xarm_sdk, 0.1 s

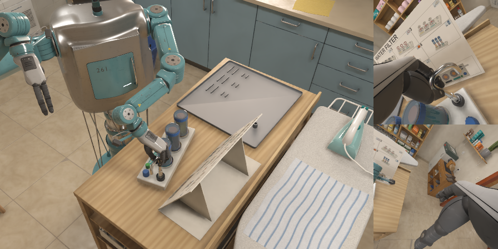R 442 -273 443, 0 0 -100, 100 0 0, 96, tips 15 -12 123, 21 106 124, 4 106 125. L 581 19 134, 6 5 -100, -69 -72 -7, 1, tips 15 -38 124, 24 -54 126, 7 -53 125. Base. Camera 1342 -221 1142, -63 29 -72, 43 90 0
right.set_servo_cartesian([441.9, -272.8, 443.2, 179.9, 0.0, 90.1])
right.set_gripper_position(850)
right.move_thumb(15.0, -12.0, 123.1)
right.move_index(21.2, 105.6, 124.3)
right.move_middle(4.0, 106.3, 125.3)
left.set_servo_cartesian([580.7, 19.5, 134.1, -175.7, -0.3, -43.4])
left.set_gripper_position(8)
left.move_thumb(15.4, -37.8, 123.9)
left.move_index(24.3, -53.9, 125.5)
left.move_middle(6.6, -53.4, 124.8)
base.move(0.0, 0.0, 0.0)

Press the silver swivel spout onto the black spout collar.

right.set_servo_cartesian([442.3, -272.8, 443.1, 179.9, 0.0, 90.1])
left.set_servo_cartesian([579.7, 19.2, 125.5, -175.8, -0.1, -43.4])
left.set_gripper_position(0)
left.move_thumb(17.1, -50.7, 119.7)
left.move_index(22.1, -45.8, 122.5)
left.move_middle(6.1, -47.5, 121.9)
base.move(0.0, 0.1, 0.0)
